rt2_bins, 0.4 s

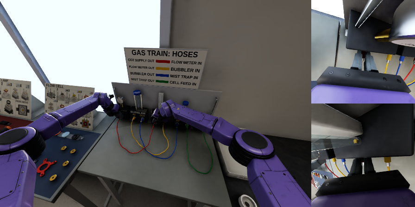R 653 75 918, 34 40 -85, -8 -89 -45, 12. L 674 333 919, 32 -26 -91, -9 -97 24, 12. Base. Camera 137 11 1426, 82 10 -57, 12 -99 0

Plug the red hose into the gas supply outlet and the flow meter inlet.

0 128 128 128 128 129 128 254 128 129 129 128 129 128 254 128 128 128
